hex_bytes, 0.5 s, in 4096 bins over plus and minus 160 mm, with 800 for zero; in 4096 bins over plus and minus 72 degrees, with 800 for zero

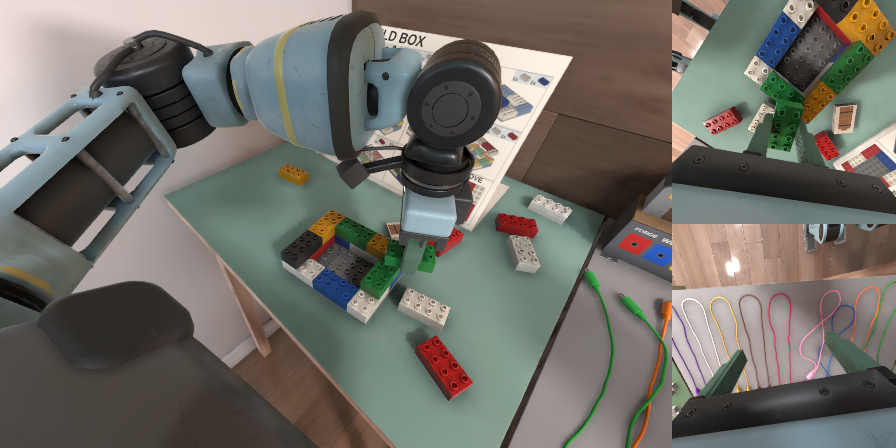R 466 225 -113, 1 100 -1, -82 1 58, 110. L 100 296 250, 0 100 1, 22 -1 98, 31. Base. Head 35 44. Camera 380, 0 69 72, 100 0 0

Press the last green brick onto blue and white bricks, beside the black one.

800800800800800800000CD76F8876803806A4EFFF800800800800800
